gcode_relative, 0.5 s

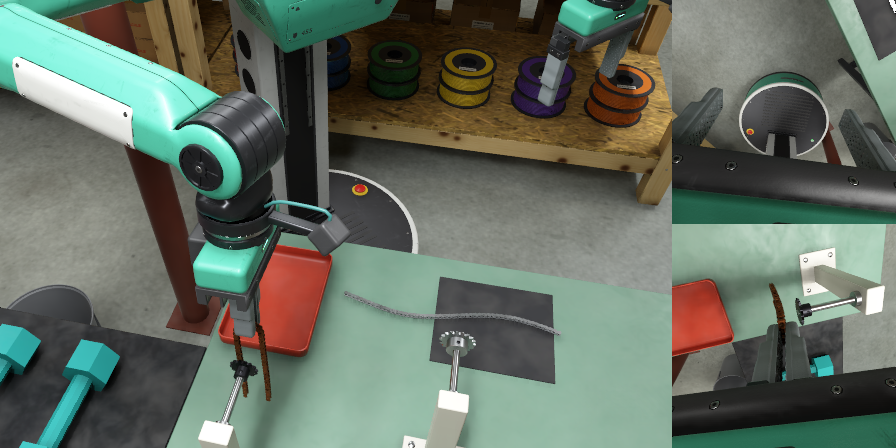R 632 -447 1022, 12 -12 -99, 70 -69 17, 5. L 565 100 1071, 0 0 -100, 0 -100 0, 110. Camera 975 -556 1548, -57 36 -74, 54 84 0

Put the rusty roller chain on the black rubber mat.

T1 G91 G1 X-18.0 Y30.7 Z3.4 A0.0 B0.0 C0.0 S0.0
